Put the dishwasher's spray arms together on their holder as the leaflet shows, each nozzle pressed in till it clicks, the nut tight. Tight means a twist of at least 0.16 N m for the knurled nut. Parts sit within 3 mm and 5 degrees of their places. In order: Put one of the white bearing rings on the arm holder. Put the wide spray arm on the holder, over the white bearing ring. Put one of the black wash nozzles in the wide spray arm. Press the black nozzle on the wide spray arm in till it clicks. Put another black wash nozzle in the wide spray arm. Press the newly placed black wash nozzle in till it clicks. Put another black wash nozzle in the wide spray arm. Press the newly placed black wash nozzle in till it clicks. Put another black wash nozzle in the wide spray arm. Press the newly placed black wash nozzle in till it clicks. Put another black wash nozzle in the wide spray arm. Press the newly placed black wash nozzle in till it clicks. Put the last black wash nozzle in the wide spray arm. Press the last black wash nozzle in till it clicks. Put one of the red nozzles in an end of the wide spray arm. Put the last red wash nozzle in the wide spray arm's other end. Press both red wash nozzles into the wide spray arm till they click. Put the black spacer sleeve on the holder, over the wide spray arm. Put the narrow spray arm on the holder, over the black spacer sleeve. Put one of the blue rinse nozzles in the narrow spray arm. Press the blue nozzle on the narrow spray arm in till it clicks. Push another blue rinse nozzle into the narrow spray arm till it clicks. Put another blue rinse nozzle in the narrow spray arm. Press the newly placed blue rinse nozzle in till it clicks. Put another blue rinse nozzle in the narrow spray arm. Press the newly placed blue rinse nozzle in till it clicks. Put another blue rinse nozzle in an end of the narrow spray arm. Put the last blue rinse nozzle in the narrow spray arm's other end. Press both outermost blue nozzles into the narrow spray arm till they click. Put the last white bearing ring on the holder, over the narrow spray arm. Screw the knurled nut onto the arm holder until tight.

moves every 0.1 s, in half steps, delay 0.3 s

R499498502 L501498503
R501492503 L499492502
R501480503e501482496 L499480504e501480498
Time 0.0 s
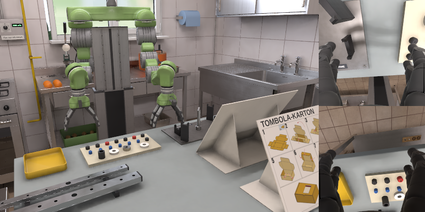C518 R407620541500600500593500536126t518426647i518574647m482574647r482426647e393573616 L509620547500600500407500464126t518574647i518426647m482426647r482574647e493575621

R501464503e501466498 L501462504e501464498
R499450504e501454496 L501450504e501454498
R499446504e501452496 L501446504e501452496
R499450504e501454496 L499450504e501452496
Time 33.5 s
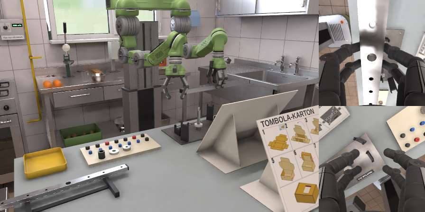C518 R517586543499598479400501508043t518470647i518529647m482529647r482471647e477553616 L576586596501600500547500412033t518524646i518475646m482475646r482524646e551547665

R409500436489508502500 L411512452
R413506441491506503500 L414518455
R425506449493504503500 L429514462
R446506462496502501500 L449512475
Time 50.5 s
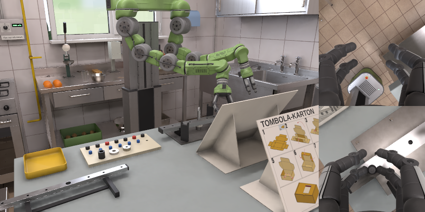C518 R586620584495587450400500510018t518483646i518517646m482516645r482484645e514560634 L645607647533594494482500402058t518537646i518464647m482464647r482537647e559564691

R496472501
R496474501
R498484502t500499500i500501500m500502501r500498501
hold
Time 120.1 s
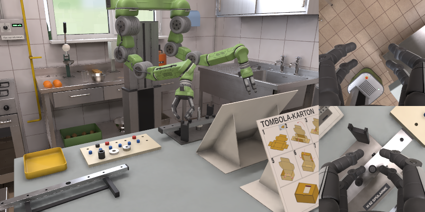C518 R528615553486586452404500527025t518479646i518521647m482520647r482480647e477571632 L645607647533594494482500402058t518537646i518464647m482464647r482537647e559563691

Rr500504499
hold
hold
hold
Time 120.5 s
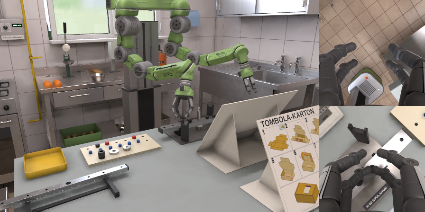C518 R528615553486586452404500527017t518484646i518517646m482507646r482493645e477571632 L645607647533594494482500402058t518537646i518464647m482464647r482537647e559563691

hold
R497502504
R497506504
R498508502
R498506502
R498506500
R498506500
R498514502m500496498
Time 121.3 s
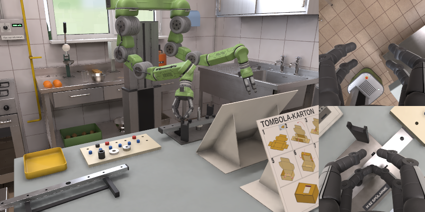C518 R528616554486586452404500527017t518484646i518516646m482506646r482493645e477571632 L645607647533594494482500402058t518537646i518464647m482464647r482537647e559563691

R498520502m500494497
R498520502m500493496r500505498
Rm500492496r500507498
R496516501m500491497r500509498
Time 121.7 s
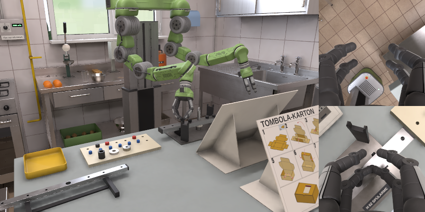C518 R528617553487586451404500527017t518484646i518516646m482506645r482493645e477571632 L644607647533594494482500402058t518537646i518464647m482464647r482537647e559563691

Rm500490497r500511498
R494512501m500492498r500508499
R494498501m500497499r500502499
R493480495i500501500m500501499r500498499
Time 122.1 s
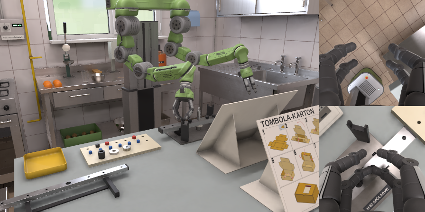C518 R528617553487586451404501527017t518484646i518516646m482506644r482494644e477571632 L645607647533594494482500402058t518537646i518464647m482464647r482537647e559563691

R492458474t500496500i500504500m500508500r500491500
R490444454t500491500i500509500m500516501r500484501
R472444436500502500500t500491500i500509500m500517502r500483502
R454450425i500506500m500513501r500488501
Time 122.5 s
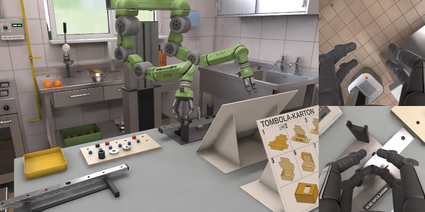C518 R528616553486587452404500527017t518484646i518517646m482507645r482493645e477571632 L645607647533594494482500402058t518537646i518464647m482464647r482537647e559563691

R433462426500502500500t500498500
R421472430500504500500
R411480438
R406488446498502500500
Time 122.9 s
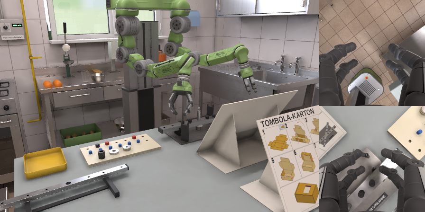C518 R521604538486587452404500528036t518474646i518526647m482524646r482476647e478565623 L645607647533594494482500402058t518537646i518464647m482464647r482537647e559563691

R402496453498504500500
R400502457
R399510463
R398514467500502500500
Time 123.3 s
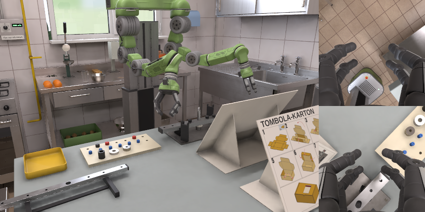C518 R502601525485587452405500530036t518474647i518526647m482526646r482474647e472565619 L645607647533594494482500402058t518537646i518464647m482464647r482537647e559563691

R396518470500504500500
R395522474
R396528480498502502500e469504501
R399530487498504502500
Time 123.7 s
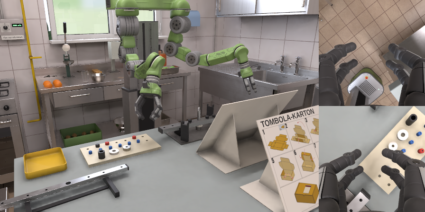C518 R484602518485587453405501532036t518474647i518526647m482526646r482474647e467566618 L644607647533594494482500402058t518537646i518464647m482464647r482537647e559563691

R400534491
R401542497500502500500
R402548502
R405552508
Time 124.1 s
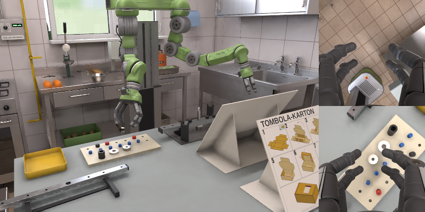C518 R462608513484587453406500534036t518474647i518526647m482526646r482474647e460567617 L644607647533594494482500402058t518537646i518464647m482464647r482537647e559563691

R414554516
R424554520
R444544521
R463530516
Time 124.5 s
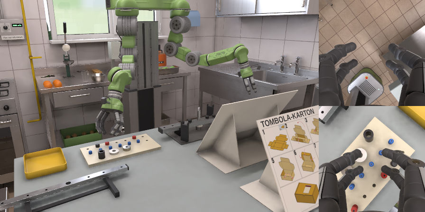C518 R441618512484587453406501534036t518474647i518526647m482526646r482474647e454571619 L644607647533594494482500402058t518537646i518464647m482464647r482537647e559563691

R482514509500502502500
hold
hold
R500498502
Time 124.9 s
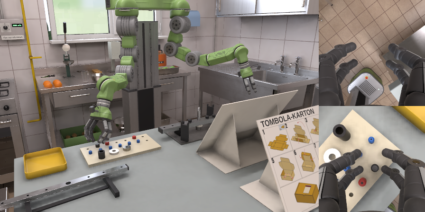C518 R428628516483587453406501534036t518474647i518526647m482526646r482474647e451574622 L644607647533594494482500402058t518537646i518464647m482464647r482537647e559563691

hold
hold
hold
hold
R502506502t500505500i500495500m500496500r500505500
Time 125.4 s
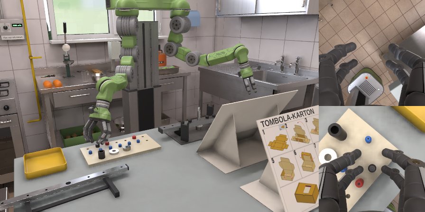C518 R428629516482587454406500535036t518474647i518526647m482526646r482474647e450574622 L644607647533594494482500402058t518537646i518464647m482464647r482537647e559563691

R502514502
R500514502t500505500i500495500r500505500
R500508502t500505500i500495500m500496500r500505500
R500504502t500505500i500495500r500505500
Rt500505500i500495500m500496500r500505500
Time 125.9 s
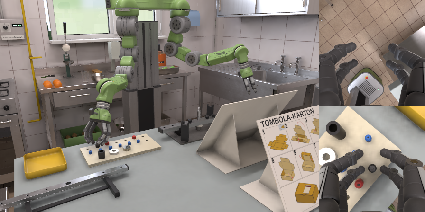C518 R428631516482587454406500535028t518478646i518522647m482523646r482478647e451574622 L644607647533594494482500402058t518537646i518464647m482464647r482537647e559563691

Rt500505500i500495500m500496500r500505500
Rt500505500i500495500r500505500
R498500502t500505500i500495500m500496500r500505500
R498502502t500505500i500495500m500501500r500500499
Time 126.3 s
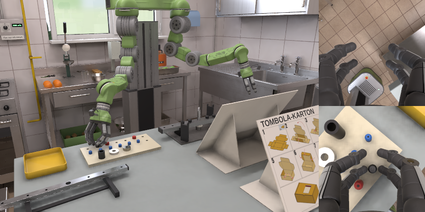C518 R428632516482587454406500535015t518485646i518516647m482519646r482485647e451575622 L644607647533594494482500402058t518537646i518464647m482464647r482537647e559563691

Rt500505500i500495500m500501500r500500499
R500504502t500505500i500495500
Rt500504500i500495500
Rt500502499i500497498m500497499r500503499
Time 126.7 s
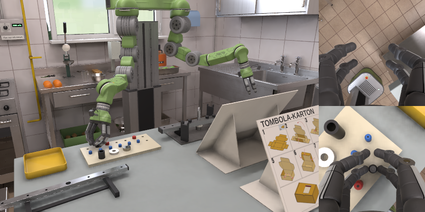C518 R428632516482587454406500535004t518491647i518511647m482518646r482485647e451575622 L644607647533594494482500402058t518537646i518464647m482464647r482537647e559563691

R500500502t500509495i500485492m500484494r500515494
R500496502t500512493i500481489m500480492r500519491
R500480500t500505497i500492496m500492497r500508497
R505462497t500501499i500497499m500497499r500503499
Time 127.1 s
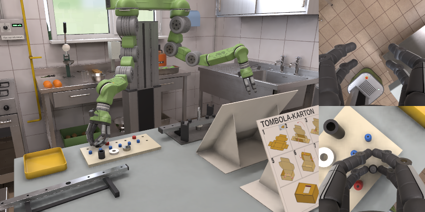C518 R428632516482587454406500535000t518495646i518507646m482517646r482487646e451575621 L644607647533594494482500402058t518537646i518464647m482464647r482537647e559563691

R522448492t500500499i500498499
R543442487t500501499i500498499m500496499
R568446495
R588454507
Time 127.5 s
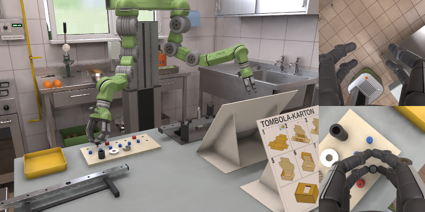C518 R429627515482587453406500535000t518494646i518507646m482518646r482486646e451574621 L644607647533594494482500402058t518537646i518464647m482464647r482537647e559563691

R598462521m500496499
R599470529
R598478535
R599482537
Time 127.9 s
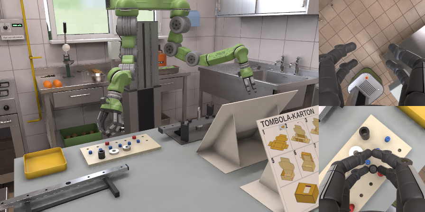C518 R444617515482587453406500535000t518493645i518507646m482518646r482486646e454571621 L644607647533594494482500402058t518537646i518464647m482464647r482537647e559563691

R597486541
R596490543t500503500i500497499
R596492545
R596494547
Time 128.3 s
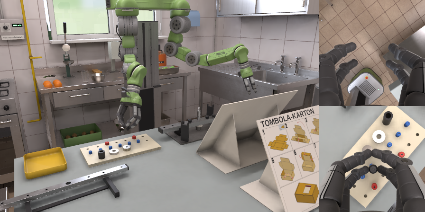C518 R466612522482586453406500535000t518493645i518507646m482518646r482486646e460571625 L644607647533594494482500402058t518537646i518464647m482464647r482537647e559563691

R593498548t500502499
R593500550
R590502554
R588506557
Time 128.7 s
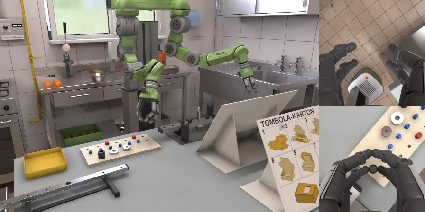C518 R486611532482586453406500535000t518494646i518507646m482518646r482486646e464571629 L644607647533594494482500402058t518537646i518464647m482464647r482537647e559563691

R581510558
R574512555
R555510546
R535508532
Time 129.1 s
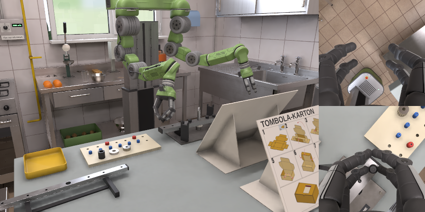C518 R506612543482587453406500535000t518494646i518507646m482518646r482486646e469571632 L645607647533594494482500402058t518537646i518464647m482464647r482537647e559563691

R515504517
hold
hold
hold
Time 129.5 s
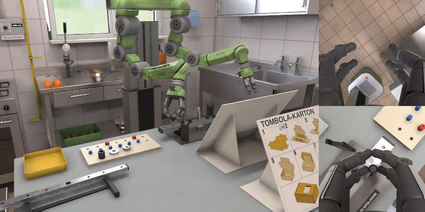C518 R517614552482587453407500535000t518494646i518507646m482518646r482486646e472571633 L645607647533594494482500402058t518537646i518464647m482464647r482537647e559563691

R498498502498500500500
R498500500
R495504491
R493508481
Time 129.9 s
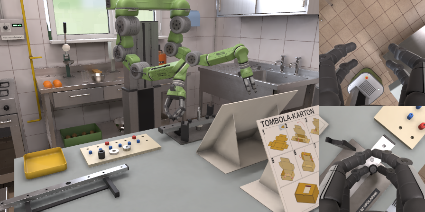C518 R517614552482587453406500535000t518494646i518507646m482518646r482486646e472571634 L645607647533594494482500402058t518537646i518464647m482464647r482537647e559563691

R492510478
R493510483
R495510491
R496510497
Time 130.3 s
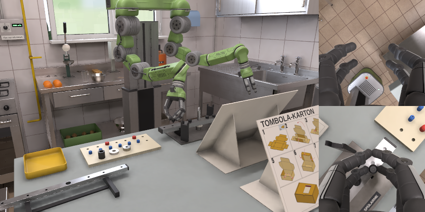C518 R516616548482586453406500535000t518494646i518507646m482518646r482486646e473572632 L645607647533594494482500402058t518537646i518464647m482464647r482537647e559563691

R498508502
R498506502
R498506500
R498506500
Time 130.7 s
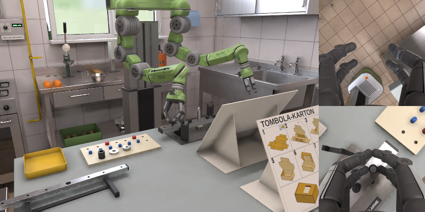C518 R516618547482586453407500536000t518494646i518507646m482518646r482486646e473572631 L645607647533594494482500402058t518537646i518464647m482464647r482537647e559563691

hold
hold
R498502502
hold
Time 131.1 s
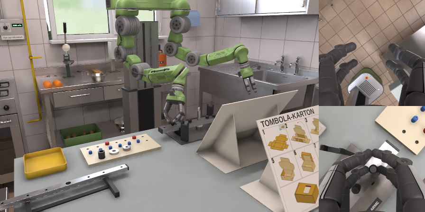C518 R516619547482586453406500535000t518494646i518507646m482518646r482487646e473573631 L645607647533594494482500402058t518537646i518464647m482464647r482537647e559563691

Rt500490500i500509500m500493501r500511497
Ri500509501m500485495r500514494
Rm500484493
Rr500511495
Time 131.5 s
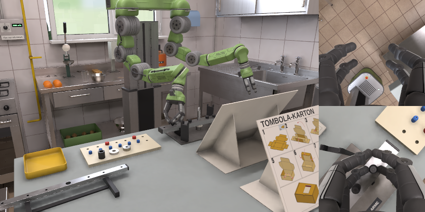C518 R516619547482586453406500535000t518492646i518508646m482518647r482488645e473573631 L645607647533594494482500402058t518537646i518464647m482464647r482537647e559563691

hold
hold
hold
hold
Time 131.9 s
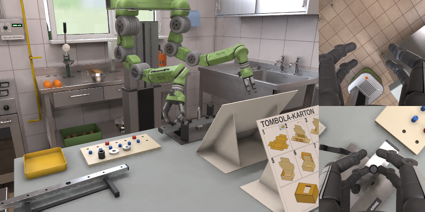C518 R516619547482586453406500535015t518484646i518516647m482517646r482488645e473573631 L645607647533594494482500402058t518537646i518464647m482464647r482537647e559563691

hold
hold
R498506500
R498510500
R498514502
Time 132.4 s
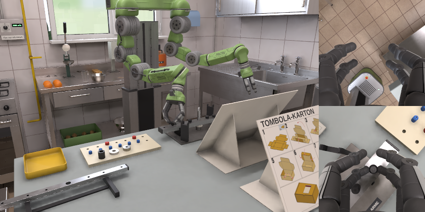C518 R516619547482586453406500535016t518484646i518516647m482517646r482488645e473573631 L645607647533594494482500402058t518537646i518464647m482464647r482537647e559563691

R496516501
R496516499
R496516499
hold
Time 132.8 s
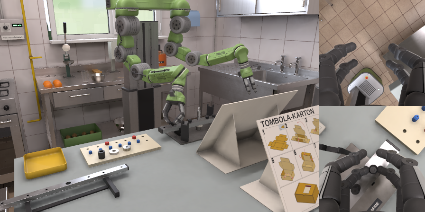C518 R516620547482586453406500535016t518484646i518516647m482517645r482488645e473573631 L644607647533594494482500402058t518537646i518464647m482464647r482537647e559563691

hold
hold
R496504499m500489497r500509497
R496498499m500496499r500503499
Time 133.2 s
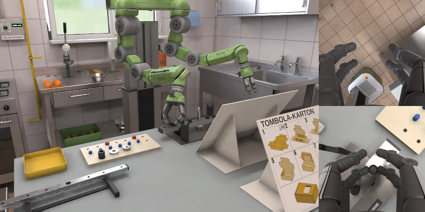C518 R516621547482586453406500535016t518484646i518516647m482517644r482488645e473573631 L645607647533594494482500402058t518537646i518464647m482464647r482537647e559563691

R496496499m500501500r500499500
Rt500498500i500502500m500501500
R498488502t500497500i500503500m500502500r500499500
R498478502t500497500i500504500m500502500r500498500
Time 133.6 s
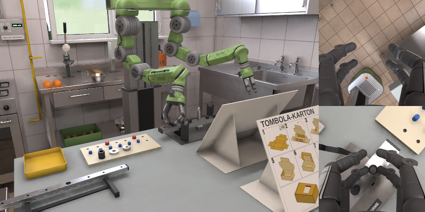C518 R515620547482587453406500535016t518484646i518516647m482517645r482487645e473573631 L645607647533594494482500402058t518537646i518464647m482464647r482537647e559563691

R498472502t500497500i500504500m500503500r500497500
R496474501t500497500i500504500r500495500
R498482500m500502501r500495501
Rt500498500m500500501r500496501
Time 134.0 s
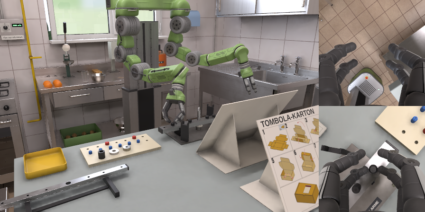C518 R515617547482586453406500535023t518481646i518520647m482520645r482484645e473572631 L645607647533594494482500402058t518537646i518464647m482464647r482537647e559563691

Rm500500501r500497501
R498500502m500500501
hold
hold
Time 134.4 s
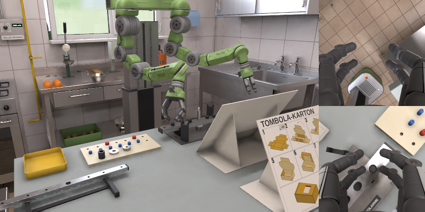C518 R515615547482586453406500535028t518478646i518522647m482522646r482479646e473571631 L645607647533594494482500402058t518537646i518464647m482464647r482537647e559563691

Rt500506501i500494500m500488500r500511500
Rm500488499
Rt500505500m500487498r500512499
Rm500490498r500510498
Rm500493498
hold
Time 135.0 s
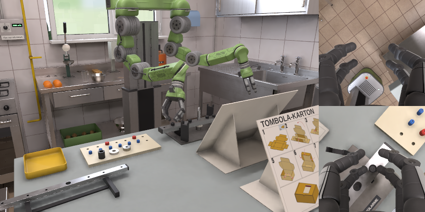C518 R515615547482586453406500535019t518483647i518518647m482513646r482487646e473571631 L645607647533594494482500402058t518537646i518464647m482464647r482537647e559563691

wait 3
R498502502
R497506504
R495506503
R496506501
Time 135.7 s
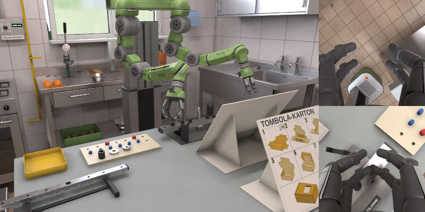C518 R515615547482586453406500535016t518484646i518516647m482507645r482493645e473572631 L645607647533594494482500402058t518537646i518464647m482464647r482537647e559563691

R496506499
R498508500
R498512502
R498520502m500495499r500504499
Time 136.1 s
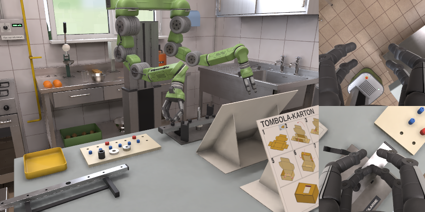C518 R515616547482586453406500535016t518484646i518516647m482507645r482493645e472572632 L645607647533594494482500402058t518537646i518464647m482464647r482537647e559563691

R496520501m500494499r500506498
Rm500492498r500508497
Rm500490498r500510496
R496516501502500500500m500489497r500512495
